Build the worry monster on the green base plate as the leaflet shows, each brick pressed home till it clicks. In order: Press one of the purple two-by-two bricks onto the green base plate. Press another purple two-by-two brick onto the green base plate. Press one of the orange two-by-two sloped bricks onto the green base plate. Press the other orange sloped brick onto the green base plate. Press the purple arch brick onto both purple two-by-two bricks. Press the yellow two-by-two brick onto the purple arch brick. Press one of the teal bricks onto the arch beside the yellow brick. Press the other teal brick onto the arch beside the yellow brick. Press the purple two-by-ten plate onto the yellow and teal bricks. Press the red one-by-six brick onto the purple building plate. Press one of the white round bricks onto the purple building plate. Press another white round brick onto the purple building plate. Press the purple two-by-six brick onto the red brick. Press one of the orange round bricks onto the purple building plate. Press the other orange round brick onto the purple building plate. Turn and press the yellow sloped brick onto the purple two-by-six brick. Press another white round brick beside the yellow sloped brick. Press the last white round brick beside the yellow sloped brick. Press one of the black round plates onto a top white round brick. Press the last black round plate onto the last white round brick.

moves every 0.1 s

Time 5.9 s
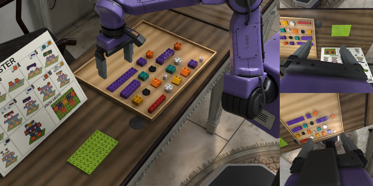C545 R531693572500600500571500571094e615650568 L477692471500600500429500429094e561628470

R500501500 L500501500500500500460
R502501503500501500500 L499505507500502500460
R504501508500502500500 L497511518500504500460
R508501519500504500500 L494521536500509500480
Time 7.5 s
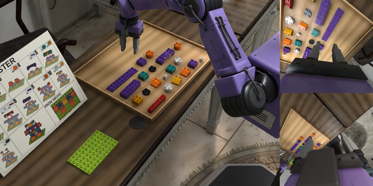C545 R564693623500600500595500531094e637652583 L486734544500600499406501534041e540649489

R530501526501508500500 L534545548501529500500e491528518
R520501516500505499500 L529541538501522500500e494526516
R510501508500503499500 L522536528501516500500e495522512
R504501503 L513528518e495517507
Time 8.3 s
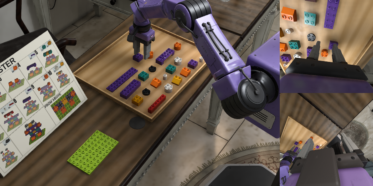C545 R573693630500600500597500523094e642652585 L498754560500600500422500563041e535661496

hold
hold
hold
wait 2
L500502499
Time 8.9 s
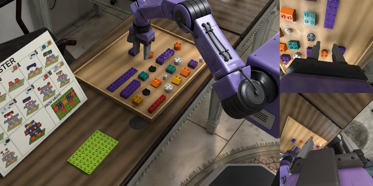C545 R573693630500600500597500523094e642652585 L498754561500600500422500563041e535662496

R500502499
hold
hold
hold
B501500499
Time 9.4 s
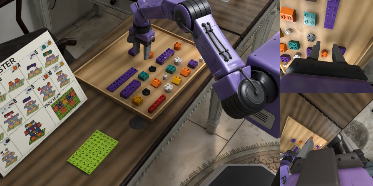C545 R573693630500600500597500523094e642652585 L498754560500600500422500562041e535662496

B509500495
B519500489
B524500486
B516500490
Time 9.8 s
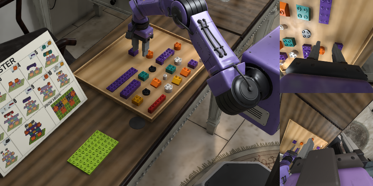C545 R572693635500600500598500521094e641652589 L495754567500600500423500564041e531662502

hold
L502498497
hold
hold
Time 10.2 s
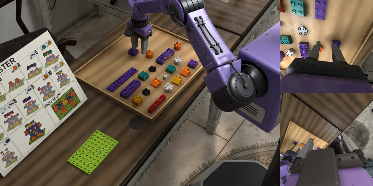C545 R573693636500600500598500520094e641652590 L496753569500600500424500565041e530662504

hold
hold
hold
hold
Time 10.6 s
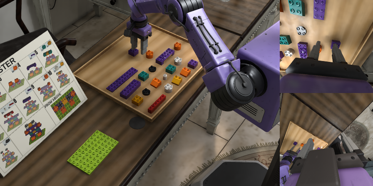C545 R572694637500600500598500520094e640652590 L495754570500600500424500565041e530662504

hold
hold
L494503508500499500500
L488503515500498500500
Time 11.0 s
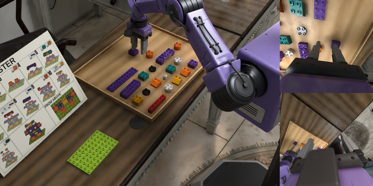C545 R572694637500600500598500520094e641652590 L495754570500600500424500565041e530662504

L484504520500497500500
L483505521
L488506515
L494506508
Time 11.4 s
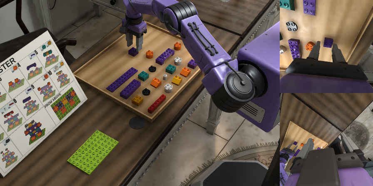C545 R572694637500600500598500520094e641652590 L489755576501600499422501563041e527673507

L498505502
L500504500
hold
hold
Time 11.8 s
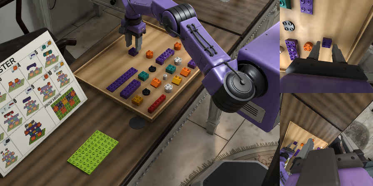C545 R572693637500600500598500520094e641652590 L489757577500600500422500563041e527675508

hold
hold
hold
L500508500
L499515500
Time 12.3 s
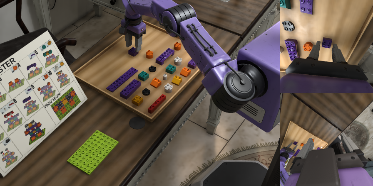C545 R572693637500600500598500520094e641652590 L489757577500600500422500563041e527675508

L499518500
L499516500
hold
L500506499500499501460
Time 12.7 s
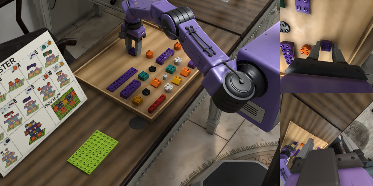C545 R572694637500600500598500520094e641652590 L489762577500600500422501563041e526678508

hold
hold
L500501500500500500500
hold
hold
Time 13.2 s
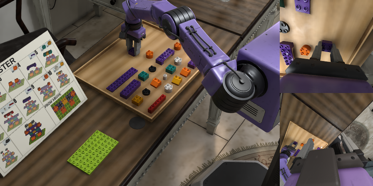C545 R572693637500600500598500520094e641652590 L489762577500600500422500562030e527678508

L500490500
L499479497
L494471481
L489472461
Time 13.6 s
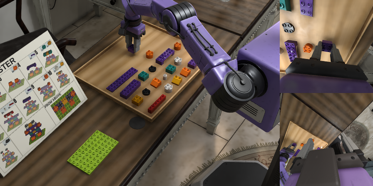C545 R572694637500600500598500520094e640652590 L488756574499600500422500562030e527673507

L482481440
L479490427500499499500
L477498420
L476501418499498499500
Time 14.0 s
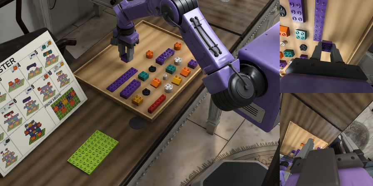C545 R572693637500600500598500520094e640652590 L481752551500600501421499561030e524655495

L477502418e491467458
L476502417499498500500
L476502417
L476502417499498500500
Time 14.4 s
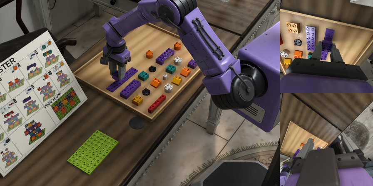C545 R572693637500600500598500520094e640652590 L473752524500600501420499560030e520645481

L476503417
L476503418499498500500
L476503418
L476502418
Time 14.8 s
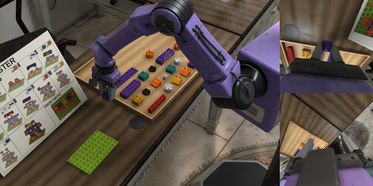C545 R572693637500600500598500520094e640652590 L465753497500600500419500558030e516641465

L476502418500499500500
L476503417499498500500e494498455
L476503417e495501457
L476503418499498500500e496503458
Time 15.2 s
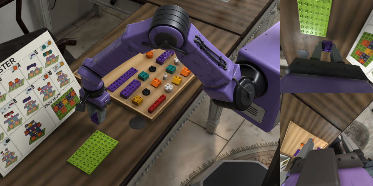C545 R572693637500600500598500520094e640652590 L457753470500600501418500557030e513640449

L476502421
L478503426
L482506438
L486510453
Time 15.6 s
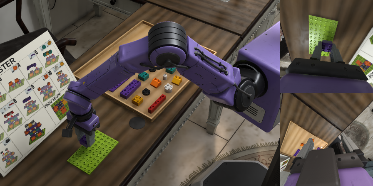C545 R572693636500600500598500520094e641652590 L451754447500600501417500556030e512643436

L492512472
L495512487
L499510496
L500507499
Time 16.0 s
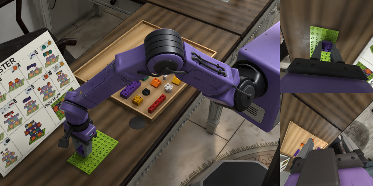C545 R572693637500600500598500520094e641652590 L449758442500600500417500556030e510646432

L500504500
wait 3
L500501500
hold
hold
L499505499506499502500e502501491
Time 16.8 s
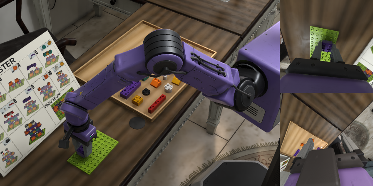C545 R572693637500600500598500520094e641652590 L449758442500600500417500556030e509646432

L498508499511499503500e503504482
L499510499511499503500e501504484
L499509500e500503493
L500506502e499500503
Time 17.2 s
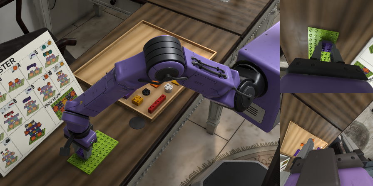C545 R572693636500600500598500520094e640652590 L449761442497599510417492555030e509648428

L500504504500500500500e498499510
L499502504494500499500
L500503503489500498500
L499506502489500498500
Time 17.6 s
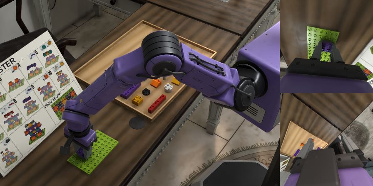C545 R572693636500600500598500520094e640652590 L448761443498600506417495555030e508647434

L500509501
L500510501
L500511500
L500511500
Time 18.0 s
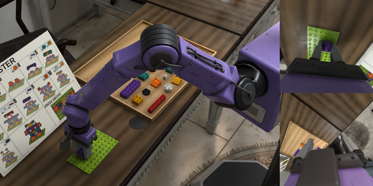C545 R573693637500600500598500520094e641652590 L448762443499600499417499556030e507648439

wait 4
L500511500
hold
L500512500
hold
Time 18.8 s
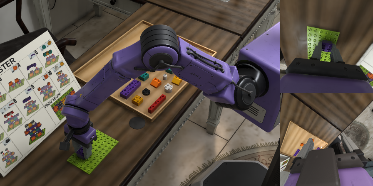C545 R573693637500600500598500520094e640652590 L448762443499600500417499556030e506648439

hold
L500513500
L500514500
hold
hold
hold
L500515500
L500516500
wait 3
L500509500
L500503500
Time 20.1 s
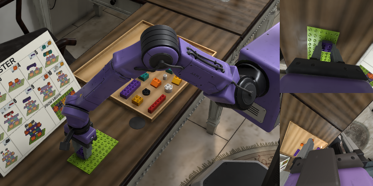C545 R573693637500600500598500520094e641653590 L448762443499600500417499556030e506649439

L500502500
L500502500500500499511
hold
hold
